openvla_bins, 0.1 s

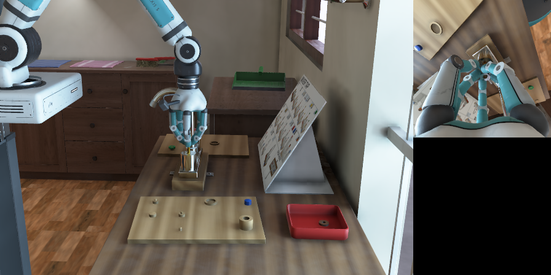R -50 6 1356, 0 96 29, 6 -29 95, 31, tips 0 -23 146, 10 -3 146, 14 20 146, -13 20 145, -10 -3 146. Base. Camera 1352, 0 -95 -30

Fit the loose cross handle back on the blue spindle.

128 128 128 128 128 128 26 128 128 128 128 128 128 128 128 128 128 128 128 128 128 128 128 128 128
